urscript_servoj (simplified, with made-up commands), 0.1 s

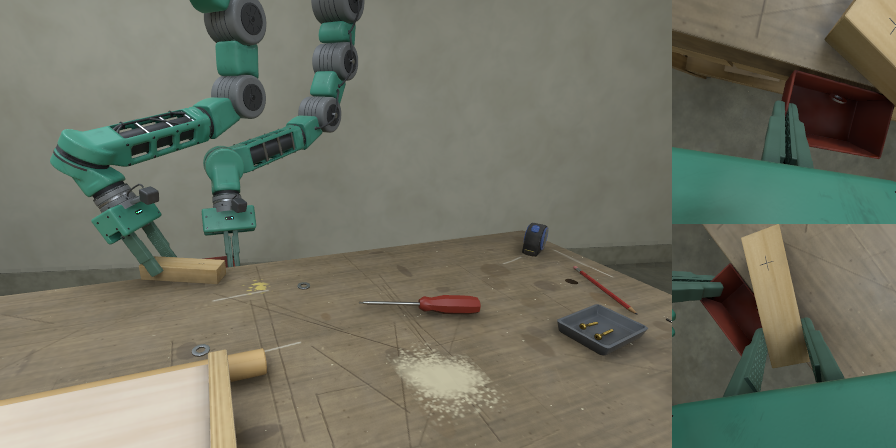R joints 83 -54 42 92 65 -117 100, 127 -405 958, 41 29 -87, 58 -81 0, 43. L joints -84 3 11 66 -6 -76 -97, 153 -271 910, 43 -25 -87, -50 -87 0, 2. Torso joints 547. Base. Camera 790 -676 1281, -61 72 -34, 75 66 2
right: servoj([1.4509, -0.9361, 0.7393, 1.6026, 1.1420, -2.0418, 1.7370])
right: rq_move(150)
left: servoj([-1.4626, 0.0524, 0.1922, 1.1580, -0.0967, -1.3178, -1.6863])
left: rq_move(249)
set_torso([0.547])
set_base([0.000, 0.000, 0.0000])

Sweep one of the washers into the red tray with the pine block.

right: servoj([1.4611, -0.9547, 0.7366, 1.6173, 1.1387, -2.0418, 1.7245])
right: rq_move(179)
left: servoj([-1.4624, 0.0496, 0.1931, 1.1618, -0.0967, -1.3148, -1.6868])
left: rq_move(255)
set_base([0.000, 0.000, 0.0001])
